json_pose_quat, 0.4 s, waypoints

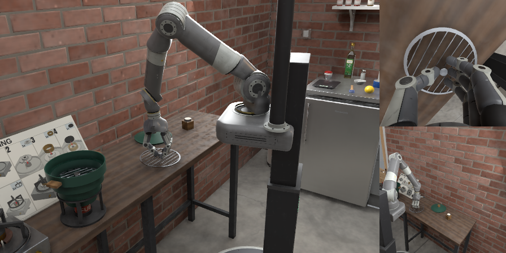R 480 -8 54, -7 -2 -100, -96 -26 8, 17, tips 0 -19 174, 30 16 177, 0 21 178, -30 15 177. Camera -157 1295 762, 32 -87 -37, -94 -34 -2
{"arm": {"position": [0.480, -0.008, 0.054], "rotation": [0.031, 0.795, -0.606, -0.023], "gripper": 0.017, "thumb": [0.000, -0.019, 0.174], "index": [0.030, 0.016, 0.177], "middle": [0.000, 0.021, 0.178], "ring": [-0.030, 0.015, 0.177]}}

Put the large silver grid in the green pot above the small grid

{"arm": {"position": [0.480, -0.008, 0.061], "rotation": [0.031, 0.794, -0.606, -0.024], "gripper": 0.002, "thumb": [0.000, -0.014, 0.172], "index": [0.030, 0.015, 0.177], "middle": [0.000, 0.013, 0.176], "ring": [-0.030, 0.014, 0.177]}}
